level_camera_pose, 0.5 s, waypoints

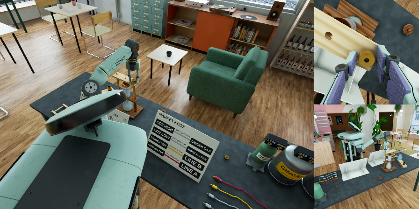R -129 725 1001, 0 100 -1, 100 0 -2, 36. Base. Camera 1073, 3 69 72, 100 -5 0
R468681500500600499600500498036 B500500500

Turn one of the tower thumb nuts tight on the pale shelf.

R468681500500600500545500589036
